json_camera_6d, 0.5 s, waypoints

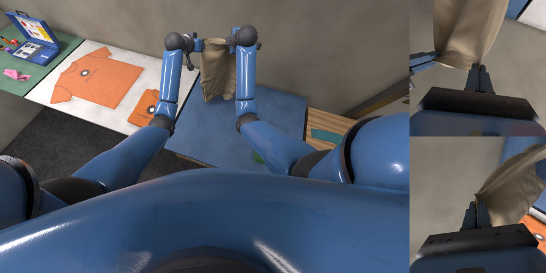R 133 -466 687, -7 -49 87, -2 87 49, 7. L -15 -454 683, 44 -48 76, -90 -30 33, 6. Base. Head -6 67. Camera 1737, 0 -39 -92
{"right": {"position": [0.133, -0.466, 0.687], "rotation": [0.997, -0.018, 0.074, -0.021, 0.872, 0.490], "gripper": 0.007}, "left": {"position": [-0.015, -0.454, 0.683], "rotation": [-0.072, 0.826, 0.559, -0.895, -0.301, 0.329], "gripper": 0.006}, "base": [0.000, 0.000, 0.000], "head": [-0.106, 1.174]}

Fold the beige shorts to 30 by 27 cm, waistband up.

{"right": {"position": [0.134, -0.464, 0.699], "rotation": [0.970, -0.192, 0.150, 0.099, 0.872, 0.479], "gripper": 0.005}, "left": {"position": [-0.015, -0.442, 0.692], "rotation": [0.026, 0.836, 0.549, -0.957, -0.139, 0.256], "gripper": 0.007}, "base": [0.000, 0.000, 0.000], "head": [-0.106, 1.174]}
